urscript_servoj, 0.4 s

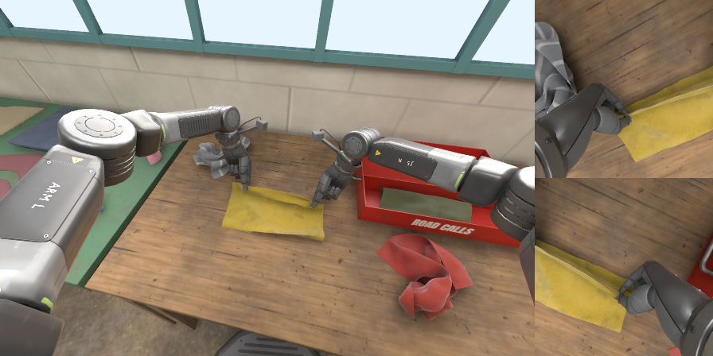R joints 80 33 -95 78 -83 69 -118, 482 -107 833, -62 41 -67, 70 -10 -70, 0, tips 16 40 123, 16 55 124, 6 45 63, -10 43 56, -22 42 51. L joints 90 15 -116 49 121 -71 27, 532 105 835, -71 -15 -68, -70 11 71, 0, tips 15 -40 124, 16 -54 124, 6 -45 63, -10 -43 56, -22 -42 51. Torso joints 290. Base. Head 4 46. Camera 95 5 1378, 66 5 -75, 7 -100 0
servoj([1.4049, 0.5786, -1.6540, 1.3548, -1.4531, 1.2074, -2.0599]) # right
rq_move(255) # right
set_thumb([0.016, 0.040, 0.123]) # right
set_index([0.016, 0.055, 0.124]) # right
set_middle([0.006, 0.045, 0.063]) # right
set_ring([-0.010, 0.043, 0.056]) # right
set_little([-0.022, 0.042, 0.051]) # right
servoj([1.5671, 0.2644, -2.0191, 0.8503, 2.1042, -1.2403, 0.4760]) # left
rq_move(255) # left
set_thumb([0.015, -0.040, 0.124]) # left
set_index([0.016, -0.054, 0.124]) # left
set_middle([0.006, -0.045, 0.063]) # left
set_ring([-0.010, -0.043, 0.056]) # left
set_little([-0.022, -0.042, 0.051]) # left
set_torso([0.290])
set_base([0.000, 0.000, 0.0000])
set_head([0.0701, 0.8037])

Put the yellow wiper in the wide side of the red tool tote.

servoj([1.4085, 0.5841, -1.6537, 1.3685, -1.4542, 1.2089, -2.0508]) # right
set_thumb([0.015, 0.032, 0.124]) # right
set_index([0.015, 0.061, 0.125]) # right
set_middle([0.006, 0.044, 0.073]) # right
set_ring([-0.010, 0.040, 0.063]) # right
set_little([-0.021, 0.040, 0.056]) # right
servoj([1.5762, 0.2775, -2.0200, 0.8780, 2.1003, -1.2363, 0.4887]) # left
rq_move(246) # left
set_thumb([0.015, -0.031, 0.125]) # left
set_index([0.015, -0.063, 0.126]) # left
set_middle([0.007, -0.043, 0.073]) # left
set_ring([-0.010, -0.041, 0.062]) # left
set_little([-0.022, -0.040, 0.056]) # left
set_base([0.000, 0.000, -0.0001])
set_head([0.0716, 0.8038])
